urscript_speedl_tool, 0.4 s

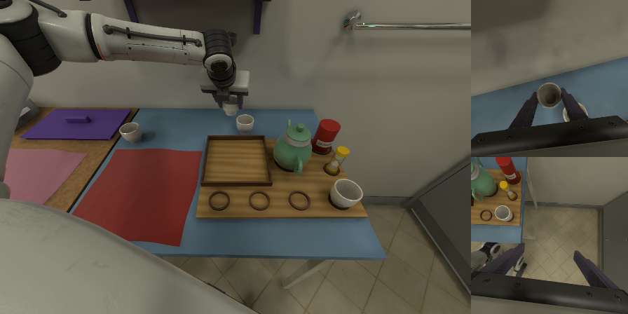R 441 228 80, 3 97 24, 99 0 -12, 128. L -17 331 553, 8 81 58, 99 0 -14, 57. Base. Camera 1187, 0 74 68, 100 0 0

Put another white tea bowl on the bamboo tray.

speedl(in_tool([0.000, 0.000, 0.000, 0.00, 0.00, 0.00]), a=5) # right
rq_move(0) # right
speedl(in_tool([-0.133, -0.022, -0.187, 0.13, -0.01, -0.18]), a=5) # left
rq_move(160) # left
set_base([0.000, 0.000, 0.000])
